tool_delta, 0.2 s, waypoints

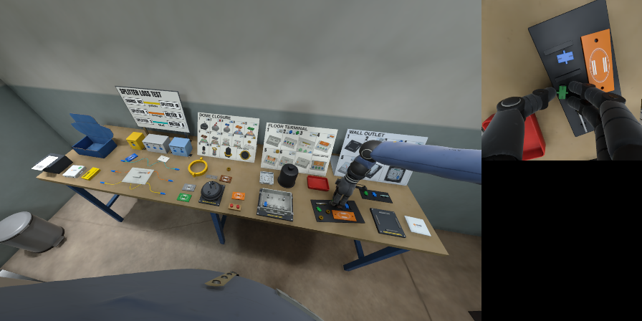R 527 818 446, -3 100 -7, -44 -8 -90, 21, tips 0 -22 177, 15 22 178, -15 22 178. Base. Camera 844, 0 74 68, 100 1 0

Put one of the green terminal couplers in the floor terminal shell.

R500499502501500500481t500504500i500496500m500496500 B500500500
